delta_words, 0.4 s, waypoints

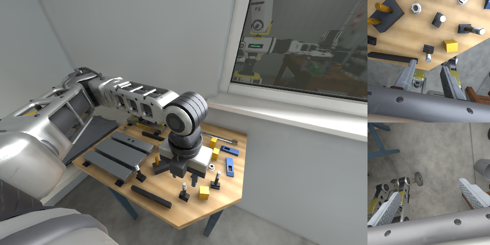R 477 252 -60, 0 100 0, 87 0 -50, 110. L 3 325 175, 0 100 -1, 90 0 -43, 47. Base. Camera 457, 0 61 79, 100 0 0

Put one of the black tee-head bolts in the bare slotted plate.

R right 0 L left 1 down 13 near 1 tipaway 0 close 18 B500500500
